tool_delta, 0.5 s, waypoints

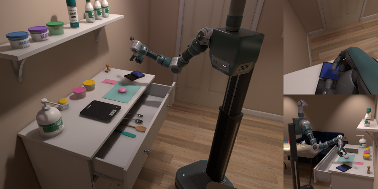R -67 634 1599, -53 76 37, 77 25 58, 10, tips 17 29 106, 18 65 108, 6 43 74, -10 40 66, -21 39 60. Camera 1727, 0 51 86, 100 0 0

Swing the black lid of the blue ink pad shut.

R410455531475475482501t500499500i500501500m500500500r500500499l500500501
